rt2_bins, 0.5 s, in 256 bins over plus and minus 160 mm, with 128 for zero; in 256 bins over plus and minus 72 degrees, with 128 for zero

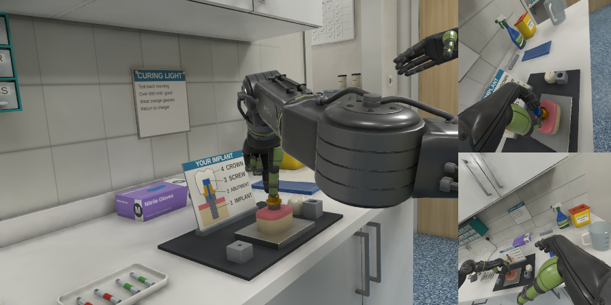R 478 -144 358, 9 89 -45, 99 -11 -2, 96, tips 15 -12 123, 21 106 124, 4 106 125, -13 107 122, -28 104 102. L 597 249 106, -1 0 -100, -79 62 1, 21, tips 14 -30 124, 24 -67 126, 6 -65 124, -10 -42 57, -22 -42 51. Camera 77 753 292, 79 -60 -14, -61 -79 -7

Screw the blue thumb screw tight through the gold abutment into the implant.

0 128 128 128 128 128 128 0 128 128 128 128 128 128 128 128 128 128 128 128 128 128 128 127 127 128 129 128 221 185 128 129 128 128 129 128 128 128 128 128 129 132 128 130 134
